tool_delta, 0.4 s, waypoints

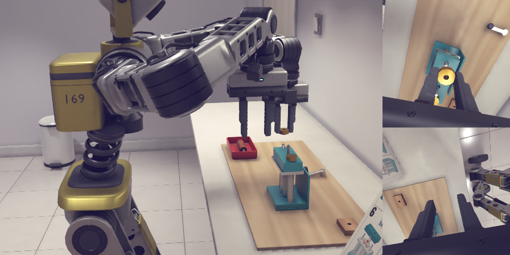R 121 289 924, 0 100 0, -100 0 -5, 36. L 236 382 1230, 0 100 1, 99 0 16, 25. Base. Camera 581, -1 29 96, 100 3 0

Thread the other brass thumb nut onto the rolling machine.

R500500500 L500500509500500500475
